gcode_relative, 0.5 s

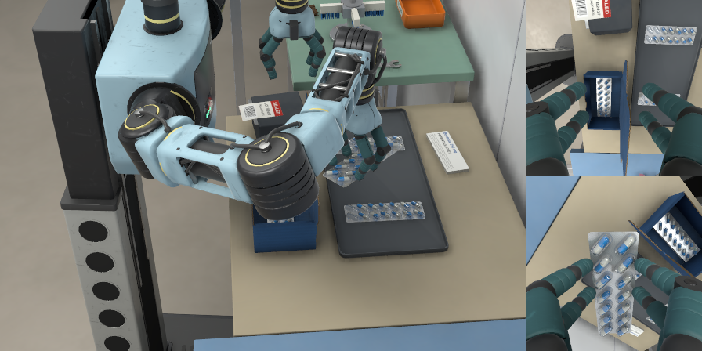R 384 -126 1039, 0 -2 -100, -76 65 -1, 43, tips 19 -30 131, 19 29 131, -19 29 131, -19 -30 131. L 268 111 1083, -2 7 -100, 99 14 0, 59, tips 19 38 131, 19 -38 131, -19 -38 131, -19 38 131. Base. Camera 346 -1301 1961, -8 77 -63, 100 7 -3

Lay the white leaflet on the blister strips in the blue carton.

T1 G91 G1 X-91.1 Y35.7 Z40.4 A-0.1 B0.4 C27.4 S28.4
T2 G91 G1 X101.2 Y47.1 Z-41.0 A-1.7 B-0.5 C1.5 S59.2
